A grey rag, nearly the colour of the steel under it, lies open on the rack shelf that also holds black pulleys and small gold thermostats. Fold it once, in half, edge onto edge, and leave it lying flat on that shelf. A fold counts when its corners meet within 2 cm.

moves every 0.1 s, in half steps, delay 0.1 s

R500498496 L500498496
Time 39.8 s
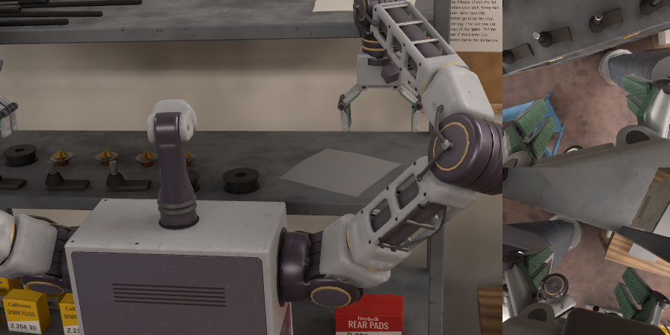C523 R552637617499600500598501481112e572614525 L355637645500600499598500481112e336621557

R498500498506508500500e512510497
R496504498514520497496e530528494
R494510500518528497500e536536492
R494514502520532499497e531536490
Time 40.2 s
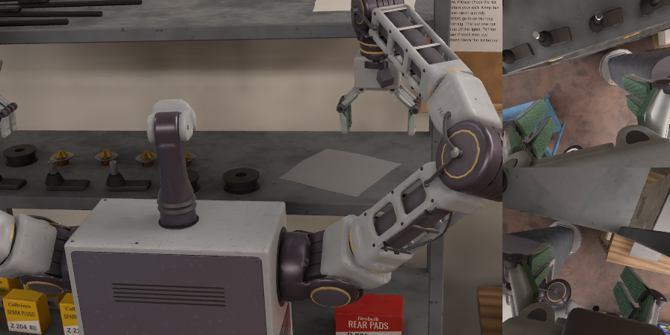C523 R551638617501600506596501471108e575617524 L355637645500600499598500481112e336621557

R492520506520532499500e517526485 L502496498
R491526509518532499500
R487530513516532501500e499512482
R487532515518532501496e509516491
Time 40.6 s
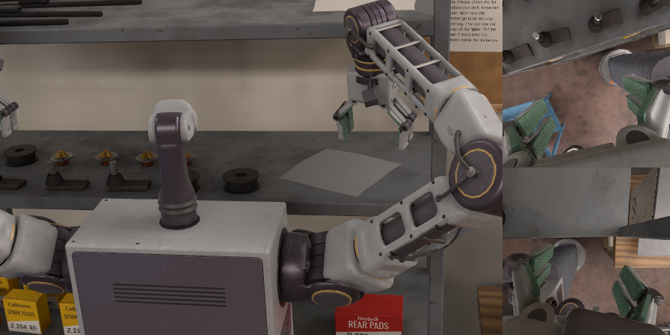C523 R550643619505598519586506449105e579623521 L355637645500600499598500481112e336621557

R487536519516532503500e510512495
R487538523516534503497e504504500
R488540527514534503500e506502506 L502498496
R486540529514532505500e511502515
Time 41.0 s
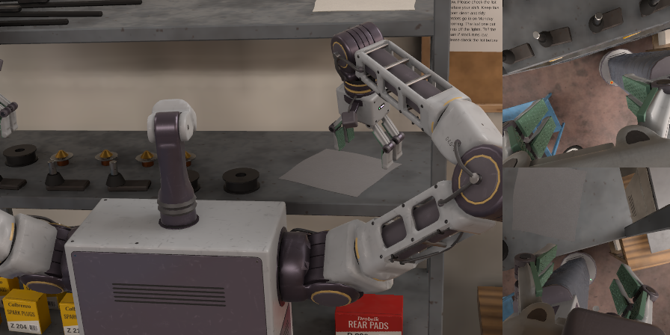C523 R546652624510595529570514430098e580625519 L355637645500600499598500481112e336621557

R484538531514532505500e505494516
R484536535514534505495e504488524
R484534537512534507500e500482528
R484532537512534507497e502480536
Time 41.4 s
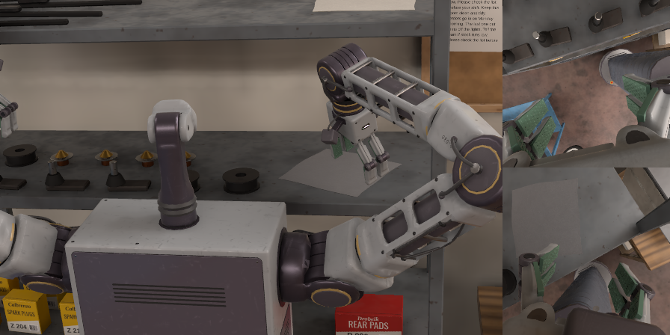C523 R543661632514593535550524416093e581623523 L355637645500600499598500481112e336621557

R484524539512534507500e509482546
R484518539511534509500e503478548
R487512541511534509500e495474546
R485504541511532509495e497476550
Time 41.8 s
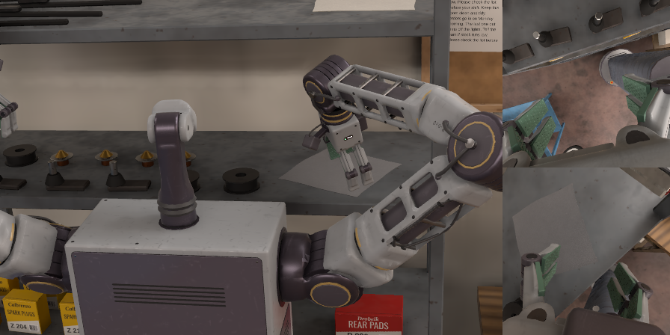C523 R540666641519591537524532409091e581618533 L355637645500600499598500481112e336621557

R484500539511532509500e504482556
R486500539511534509500e506486560
R486502539511534511500e506490560
R488502537509534511500e506494560
